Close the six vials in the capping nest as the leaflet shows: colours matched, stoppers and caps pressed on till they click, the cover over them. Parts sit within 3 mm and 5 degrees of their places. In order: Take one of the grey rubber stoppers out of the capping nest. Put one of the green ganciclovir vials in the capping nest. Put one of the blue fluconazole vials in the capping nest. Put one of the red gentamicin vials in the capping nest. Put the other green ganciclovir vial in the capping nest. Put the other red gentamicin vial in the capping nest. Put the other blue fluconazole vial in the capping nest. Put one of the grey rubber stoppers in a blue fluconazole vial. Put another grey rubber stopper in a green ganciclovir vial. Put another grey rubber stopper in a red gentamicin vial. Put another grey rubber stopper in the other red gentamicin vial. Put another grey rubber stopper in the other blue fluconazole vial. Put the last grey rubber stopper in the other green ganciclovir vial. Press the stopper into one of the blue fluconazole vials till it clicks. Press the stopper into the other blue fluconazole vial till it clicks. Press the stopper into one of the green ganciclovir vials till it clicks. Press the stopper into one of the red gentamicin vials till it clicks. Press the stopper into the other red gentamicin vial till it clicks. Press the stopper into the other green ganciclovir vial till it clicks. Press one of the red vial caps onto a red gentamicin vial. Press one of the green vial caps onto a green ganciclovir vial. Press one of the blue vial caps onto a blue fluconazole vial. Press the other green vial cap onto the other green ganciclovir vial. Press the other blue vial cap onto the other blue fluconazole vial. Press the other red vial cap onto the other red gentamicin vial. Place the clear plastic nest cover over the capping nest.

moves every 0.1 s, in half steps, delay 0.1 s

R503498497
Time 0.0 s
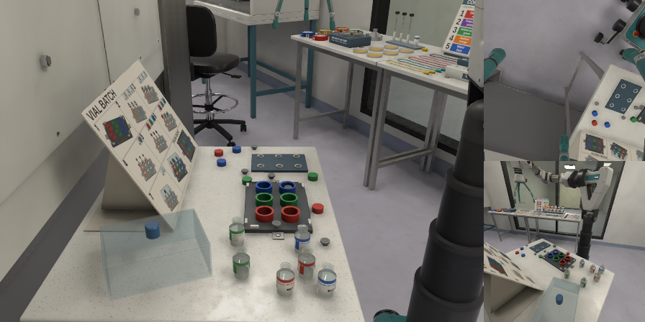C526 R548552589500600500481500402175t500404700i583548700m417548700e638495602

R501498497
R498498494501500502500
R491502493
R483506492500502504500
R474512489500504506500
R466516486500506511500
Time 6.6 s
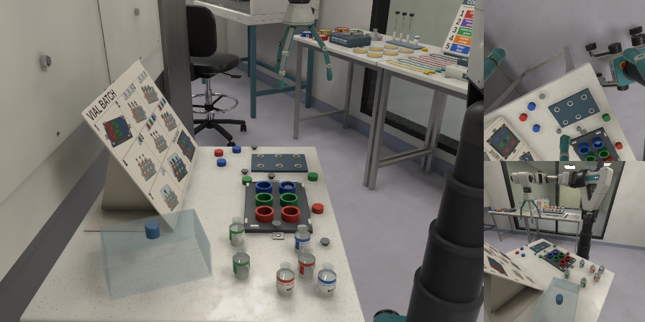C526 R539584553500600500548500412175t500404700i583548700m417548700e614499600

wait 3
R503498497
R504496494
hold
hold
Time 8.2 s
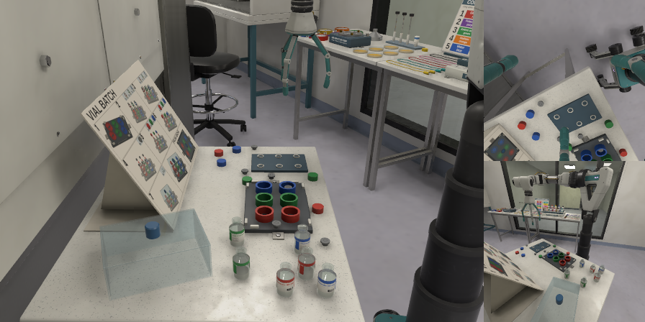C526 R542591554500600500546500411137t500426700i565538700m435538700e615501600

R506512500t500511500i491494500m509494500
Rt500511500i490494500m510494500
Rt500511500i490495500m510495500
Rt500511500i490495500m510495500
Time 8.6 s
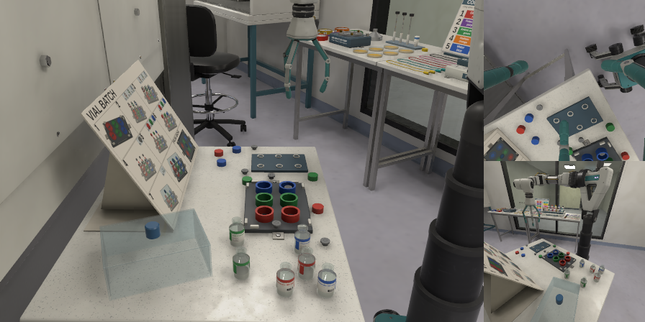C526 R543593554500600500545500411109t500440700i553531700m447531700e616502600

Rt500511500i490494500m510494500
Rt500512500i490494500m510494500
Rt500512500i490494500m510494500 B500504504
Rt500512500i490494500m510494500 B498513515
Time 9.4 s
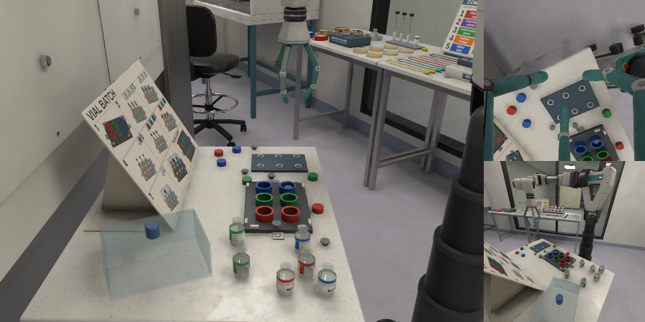C526 R531593530500600499555499417050t500470700i528516700m472516700e597502583

Rt500504500i495497500m505497500 B489562574
R504496494t500506498i493496498m507496498 B488563576
Rt500515495i482489494m518489494 B489561575
Rt500499500i499500500m500499500 B490557571
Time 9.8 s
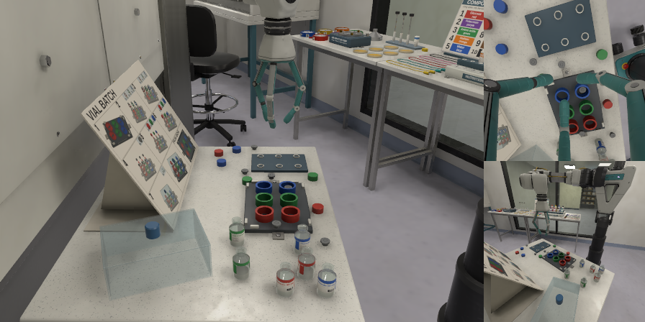C526 R519592485500600500570500429035t500477699i521512699m479512699e577502556

Ri505503502m495503502 B491551563
B493542551
B495530537
B497517522
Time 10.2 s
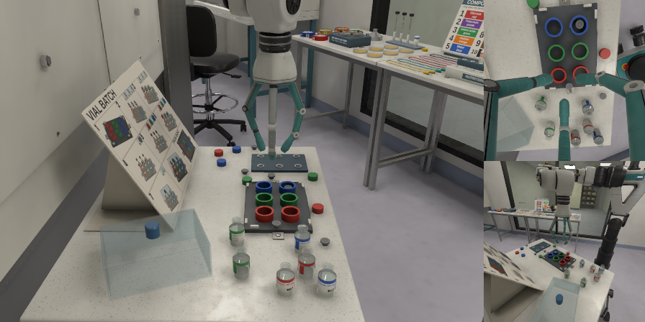C526 R516592446500600500581500441038t500474699i522513699m478513699e561502524

hold
hold
hold
hold
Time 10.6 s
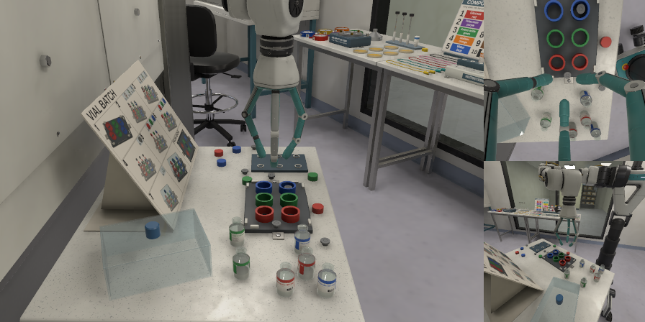C526 R516593442500600500582500443039t500474699i522513700m478513700e559502518

hold
hold
hold
hold
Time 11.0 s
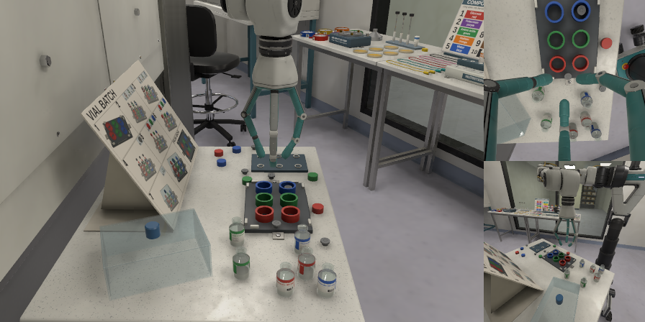C526 R516593442500600500582500443039t500474699i522513700m478513700e558502518

hold
hold
R496498521501476502500t500498500i502501500m498501500
R488498544502452504500t500492500i507504500m493504500
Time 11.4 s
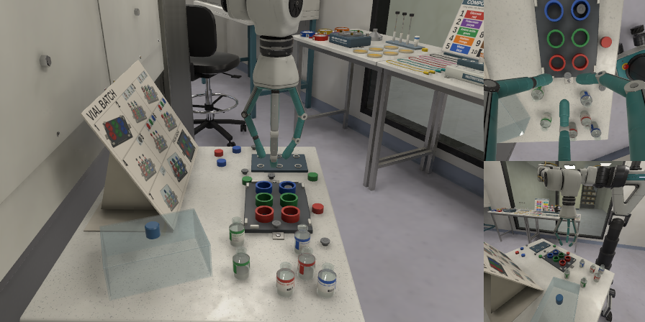C526 R516593442500600500583500445040t500474699i522513700m477513700e558502518

R482498564502430506500t500487500i512506500m488507500
R478496572504422505500t500484500i515508500m485508500
R477496573504420505500t500483500i515509500m485509500
R477498573504418505500t500483500i515509500m485509500
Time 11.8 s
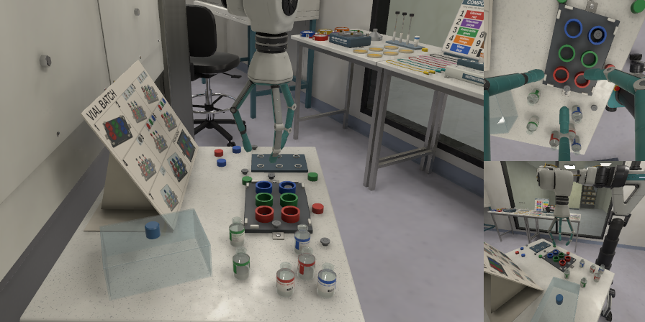C526 R512593452498600501598503480076t500455699i538522700m462522700e565503523

R477498573506418504500t500483500i515509500m485509500
R477498573506418504500t500483500i516509500m484509500
R477496573507418506500t500483500i516509500m484509500
R478498572507418506500t500483500i515509500m485509500
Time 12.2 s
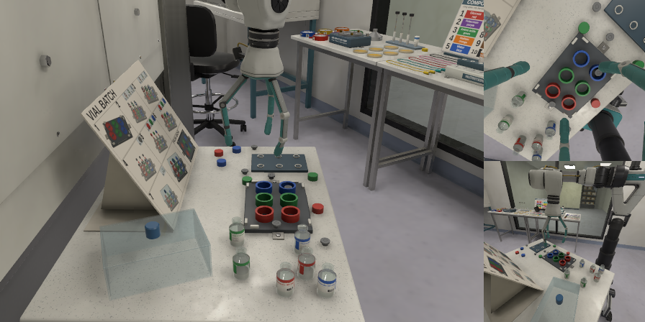C526 R508593464495600502597504524122t500433700i558533700m442534700e571504527

R479498574509418505500t500483500i515509500m485509500
R479498570508422503500t500483500i515509500m485509500
R484496550507444501500t500483500i515509500m485508500
Rt500488500i511506500m489506500
